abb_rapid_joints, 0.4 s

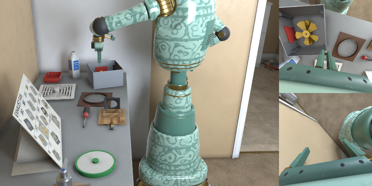R joints -49 1 -2 123 133 108 151, 12 -276 799, -29 -20 -93, -1 98 -21, 110. L joints 71 40 -89 98 100 -95 118, 444 192 966, 0 0 -100, -49 87 0, 10. Torso joints 449. Base. Camera -557 1741 1579, 39 -82 -41, -90 -43 2
T_ROB_R: MoveAbsJ [-49.2,1.0,-2.2,123.0,133.5,107.8,151.4], vmax, fine, tool0;
T_ROB_R: g_MoveTo 110.0;
T_ROB_L: MoveAbsJ [71.1,40.3,-89.0,98.2,100.3,-95.0,117.7], vmax, fine, tool0;
T_ROB_L: g_MoveTo 9.5;
Set_torso [449.4];
Set_base [0.0,0.0,0.0];

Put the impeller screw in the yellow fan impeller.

T_ROB_R: MoveAbsJ [-49.2,1.0,-2.2,123.0,133.4,107.7,151.4], vmax, fine, tool0;
T_ROB_L: MoveAbsJ [71.7,24.2,-90.8,85.2,99.9,-94.3,137.1], vmax, fine, tool0;
T_ROB_L: g_MoveTo 6.2;
Set_base [0.0,-0.2,0.0];
